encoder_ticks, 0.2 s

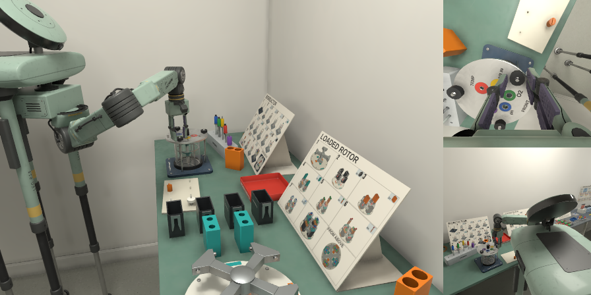R joints 33 113 -73 116 -62 94 138, 566 205 182, 0 0 -100, -77 -64 0, 37. Torso joints 618. Base. Camera 986 -1035 624, -18 91 -36, 98 18 -3
2426,3339,1215,3369,1344,3116,3613,37,618,0,0,2048

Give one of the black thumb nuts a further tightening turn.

2376,3336,1261,3322,1357,3177,3476,40,618,0,0,2048
